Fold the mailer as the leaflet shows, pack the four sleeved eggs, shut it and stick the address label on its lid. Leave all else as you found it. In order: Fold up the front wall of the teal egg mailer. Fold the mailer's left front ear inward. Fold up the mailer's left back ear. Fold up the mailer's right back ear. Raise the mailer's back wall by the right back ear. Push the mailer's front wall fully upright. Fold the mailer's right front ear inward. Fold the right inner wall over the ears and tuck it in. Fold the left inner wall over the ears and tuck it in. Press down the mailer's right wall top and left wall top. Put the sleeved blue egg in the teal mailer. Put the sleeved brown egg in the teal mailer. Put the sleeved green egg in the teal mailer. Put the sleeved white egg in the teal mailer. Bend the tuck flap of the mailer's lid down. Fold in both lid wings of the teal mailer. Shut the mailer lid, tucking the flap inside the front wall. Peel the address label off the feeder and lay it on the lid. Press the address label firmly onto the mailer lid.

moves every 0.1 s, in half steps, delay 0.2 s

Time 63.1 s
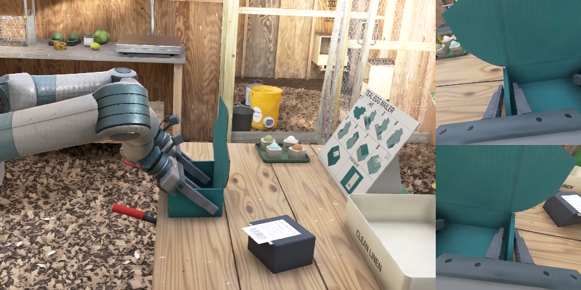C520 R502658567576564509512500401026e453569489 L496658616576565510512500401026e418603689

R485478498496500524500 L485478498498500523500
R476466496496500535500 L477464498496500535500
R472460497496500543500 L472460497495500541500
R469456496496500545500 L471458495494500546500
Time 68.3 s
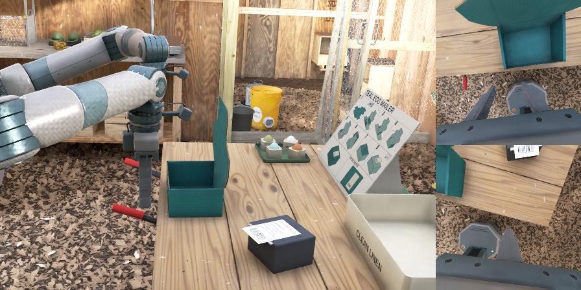C520 R463627504500600500518500402000e416563433 L455626609499600509512509401072e418567678

hold
hold
R498498504 L497498502
hold
hold
R497496502
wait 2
B500503497
B502511490
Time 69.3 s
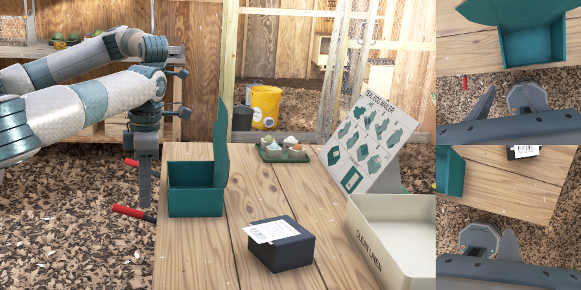C520 R463627504500600500518500402000e417563433 L455626608499600509512509401072e418567678

B504523478
B506536467
B507546457
B509554450
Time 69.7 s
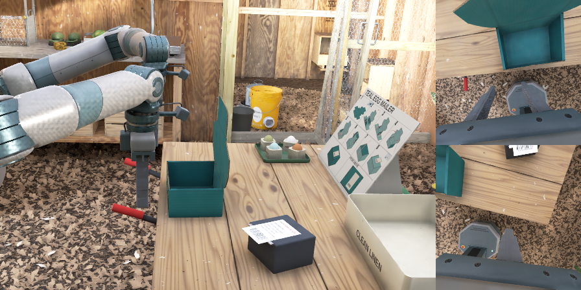C520 R460627504500600500514500401000e409563437 L457625608499600509507509401072e424567682

B511560444
B512564440
B513565438
B512564439
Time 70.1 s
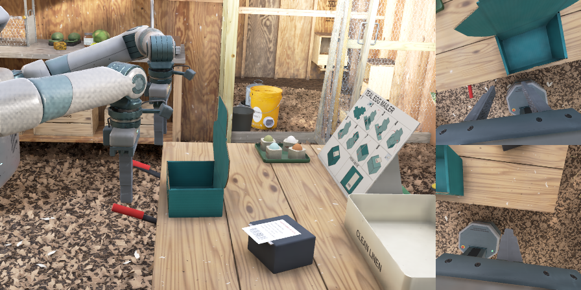C520 R449627509500600500499500400000e388563450 L462625613500600509492509401072e442567689

B511560443
B510554449
B509545457
B506535466
